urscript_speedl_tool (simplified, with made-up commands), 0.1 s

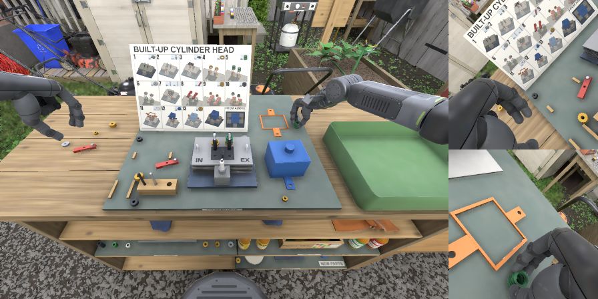R 287 457 568, 0 100 0, -34 0 94, 15, tips 15 31 125, 24 59 126, 6 62 125, -10 42 56, -22 42 51. L -332 251 296, 0 100 0, -26 0 -97, 28, tips 15 -25 124, 24 -69 125, 7 -68 125, -10 -40 66, -21 -39 59. Base. Head 0 45. Camera 494, 0 73 68, 100 0 0

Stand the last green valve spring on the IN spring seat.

right: speedl(in_tool([0.012, -0.005, -0.054, -0.01, 0.02, -0.04]), a=5)
right: rq_move(254)
right: set_thumb([0.000, 0.000, 0.000])
right: set_index([0.000, 0.000, 0.000])
right: set_middle([0.000, 0.000, 0.000])
right: set_ring([0.000, 0.000, 0.000])
right: set_little([0.000, 0.000, 0.000])
left: speedl(in_tool([0.000, 0.000, 0.000, 0.00, 0.00, 0.00]), a=5)
left: rq_move(180)
left: set_thumb([0.000, 0.000, 0.000])
left: set_index([0.000, 0.000, 0.000])
left: set_middle([0.000, 0.000, 0.000])
left: set_ring([0.000, 0.000, 0.000])
left: set_little([0.000, 0.000, 0.000])
set_base([0.000, 0.000, 0.00])
set_head([0.00, 0.00])
